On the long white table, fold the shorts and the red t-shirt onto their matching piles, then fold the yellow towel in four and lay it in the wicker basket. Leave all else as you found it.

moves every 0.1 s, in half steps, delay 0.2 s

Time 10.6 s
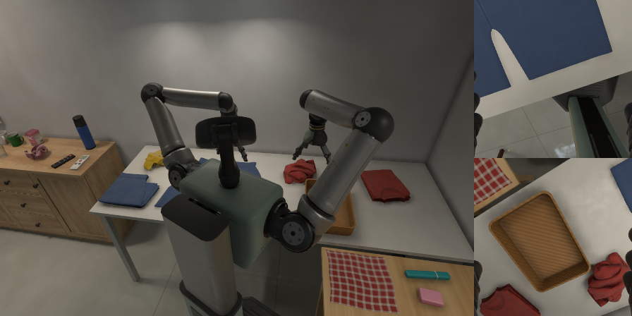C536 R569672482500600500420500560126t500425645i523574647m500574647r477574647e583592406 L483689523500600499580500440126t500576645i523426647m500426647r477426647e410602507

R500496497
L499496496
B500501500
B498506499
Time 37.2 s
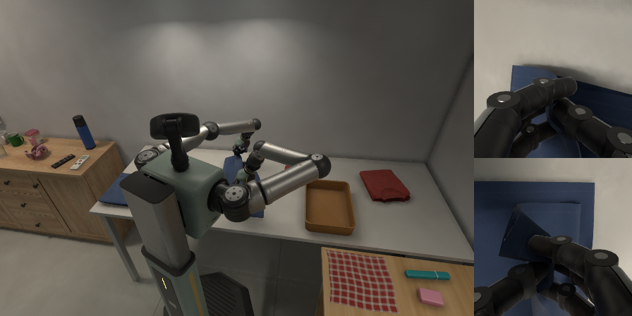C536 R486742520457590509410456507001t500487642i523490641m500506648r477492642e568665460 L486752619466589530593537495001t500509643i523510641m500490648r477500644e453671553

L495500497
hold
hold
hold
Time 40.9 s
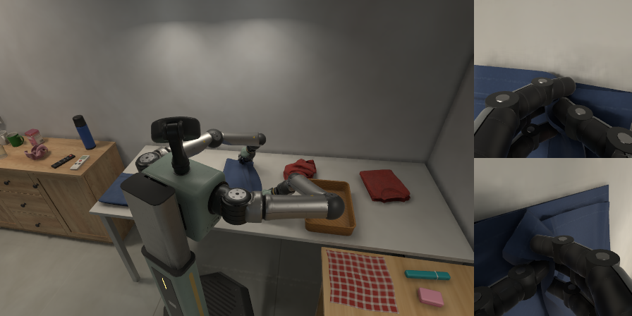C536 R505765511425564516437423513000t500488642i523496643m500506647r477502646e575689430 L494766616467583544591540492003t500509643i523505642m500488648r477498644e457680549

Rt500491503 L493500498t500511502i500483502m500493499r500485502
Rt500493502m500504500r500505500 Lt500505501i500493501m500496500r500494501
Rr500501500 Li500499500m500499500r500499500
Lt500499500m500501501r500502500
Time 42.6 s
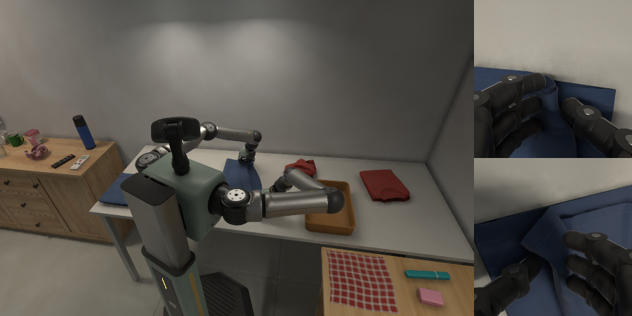C536 R510766511441580513422439516020t500480645i523518646m500518646r477518646e575683434 L498767615481587545596527489016t500517645i523484646m500483647r477483646e449673557

R513498497496500480500 L513496494498504486500
R513500497496500480500 L513498494499502487500
R513500497496500480500 L514498495499502487500
R516498497496500480500 L514496495499502487500t500503500i500498500m500499499r500499500
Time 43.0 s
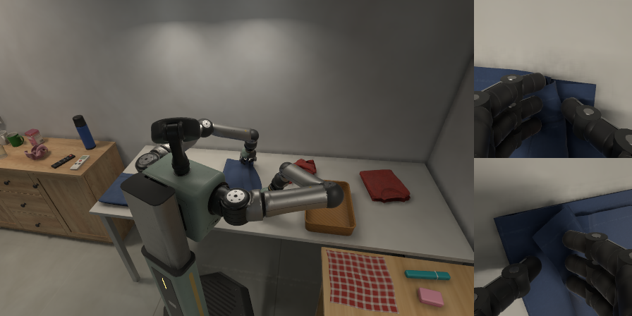C536 R513766510454588510414453519020t500480645i523518646m500518646r477518646e575679437 L501767614490589544598517487016t500517645i523484646m500483647r477483646e445670561

R516498497494500478500 L515496492499504487500
R516498497494498478500 L515496492499504487500m500499500
R516498497496500480500 L516496494499502487500
R516500497496500480500 L516496494499502487500e487510512
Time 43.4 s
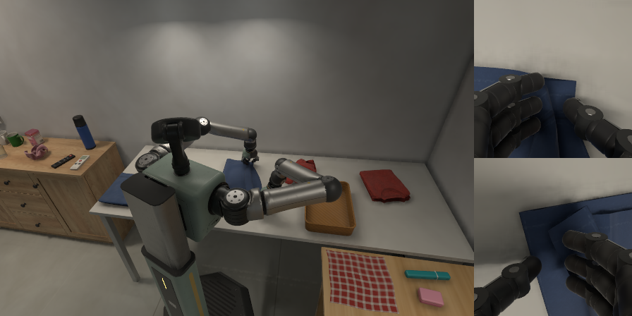C536 R518766509468595506407468520020t500480645i523518646m500518646r477518646e574676442 L505766612500590544598508484019t500519645i523483646m500482646r477482647e441669563

R513500497497500481500 L515494492501502489500e487512512
R510498496498500486500 L510496496501502492500
R509498498499500490500 L507496496499502493500
hold
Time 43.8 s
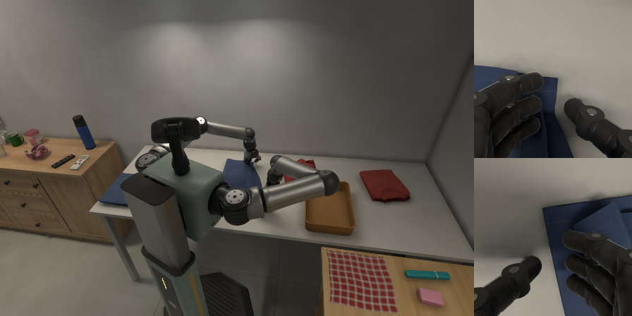C536 R521766509480598504404480521020t500480645i523518646m500518646r477518646e573673447 L509766611507590544599500483020t500519645i523482646m500482647r477482647e438669565

L499498499
R497498500499500499500
hold
hold
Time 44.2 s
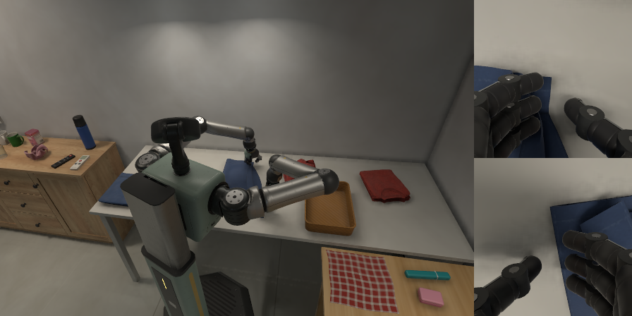C536 R522766509483598504404482521020t500480645i523518646m500518646r477518646e572673448 L510766611509590543598499482020t500519645i523482646m500482647r477482647e437669566

hold
hold
R496498498 L497498500
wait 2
R497496500t500499500i500501500 L497496500t500501500i500499500m500499500r500499500
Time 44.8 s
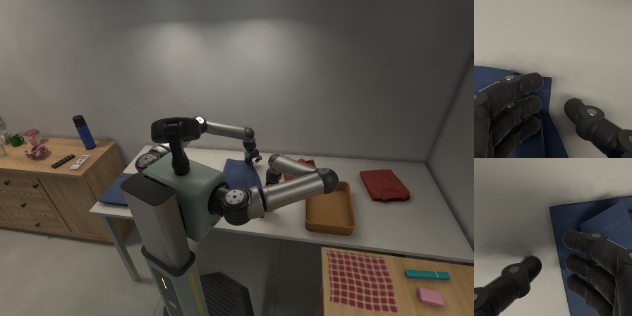C536 R522766509483598503404483521020t500480645i523518646m500518646r477518646e572673448 L510766611509590543598499482020t500519645i523482646m500482647r477482647e437669566

R493486504499498496500t500496500i500505500m500504500r500504500 L496486496496500498500t500505500i500495500m500496500r500496500
R490472509498496489500t500492500i500508500m500507500r500507500 L495474491489502496500t500508500i500492500m500493500r500493500
R485460516498496483500t500490500i500510500m500510500r500510500e475452554 L492464488482502495500t500510500i500490500m500490500r500490500
R477458523497496479500t500489500i500511500m500511500r500511500e463432570 L490462482476502494500t500511500i500489500m500489500r500489500
R470474529496496480500t500488500i500511500m500511500r500512500e451438583 L486474475476502494500t500512500i500488500m500488500r500488500
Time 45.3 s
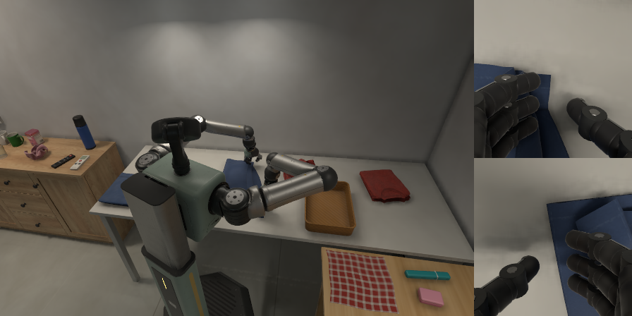C536 R521763510488599502403488519029t500476645i523523646m500523646r477523647e570667454 L510762610511592538598496482030t500525645i523477646m500477647r477477647e434666567

R465490536495498483500t500489500i500510500m500510500r500510500e443456590 L483490469479502492500t500511500i500490500m500490500r500490500
R456498544495498483500e435464595 L477500462481502493500
R449500551497498484500e422464596 L470500457481500493500t500504500
R446498553497498484500e411468592 L466498455481500493500
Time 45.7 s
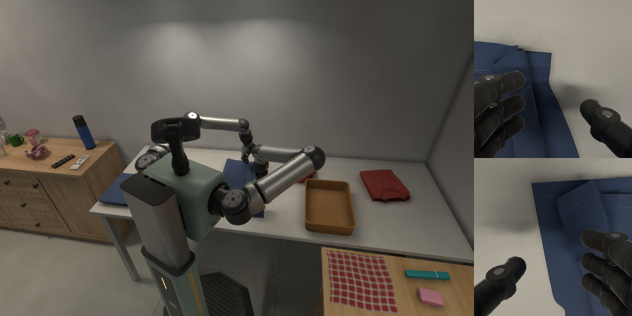C536 R514758517502600499401503517054t500463645i523536647m500536646r477536647e558656473 L507758604516596523598488482055t500537645i523464646m500464647r477464647e425664571

R444496552497498484500e407472582 L464498457481500493500
R449498545497498484500e403474572 L467500460481500493500
R458498540498498483500e416486559 L471500467481502493500
R471498528498498486500e428494545 L479500476481502493500
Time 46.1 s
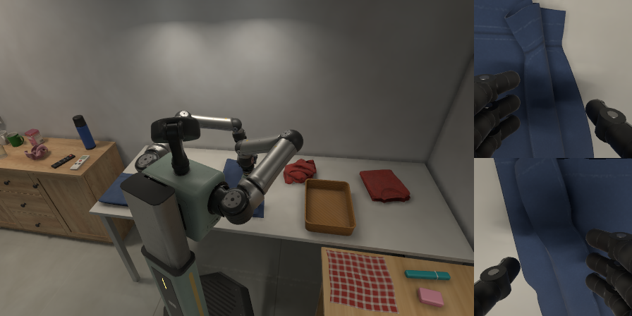C536 R503758529514599496402515515059t500461645i523538646m500538646r477537647e537649491 L500758594521597509597481484059t500539645i523462646m500462647r477462647e413665576

R481504514498498489500e441492530 L487504485482500495500
R493518507501498492500 L495520491
R500534500 L499536496
R502540496 L501538499
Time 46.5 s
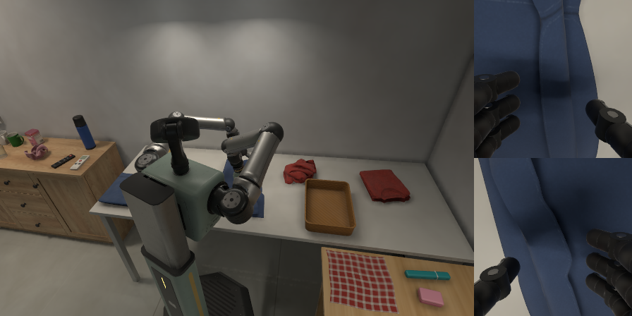C536 R497759535525597494404525513059t500460645i523538646m500538646r477538647e524648499 L496760590525597496596474487059t500539645i523462646m500462647r477462647e408668578

R500532497 L503530497
R500518497 L500518497
L499504499
hold
